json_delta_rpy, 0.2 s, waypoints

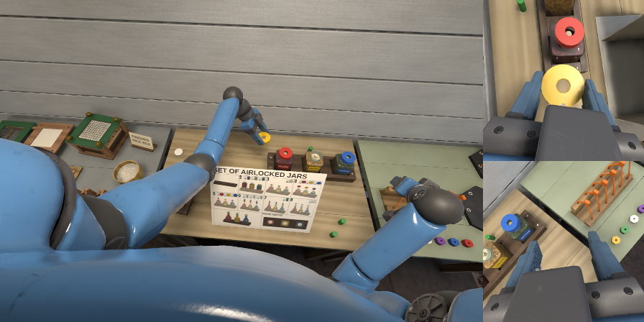R 447 -429 317, 58 -34 -74, -52 -86 -1, 68. L 632 50 199, -7 -60 -80, -99 12 0, 57. Base. Camera 96 15 887, 49 12 -86, 24 -97 0

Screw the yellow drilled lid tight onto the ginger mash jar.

{"right": {"position": {"x": 0.0, "y": 0.4, "z": 0.1}, "grip": 0.73}, "left": {"position": {"x": 6.5, "y": -24.1, "z": 9.3}, "rotation": {"roll": 0.4, "pitch": 0.0, "yaw": -1.0}, "grip": 0.54}, "base": {"forward": 0.0, "left": 0.1, "turn_left": 0.0}}
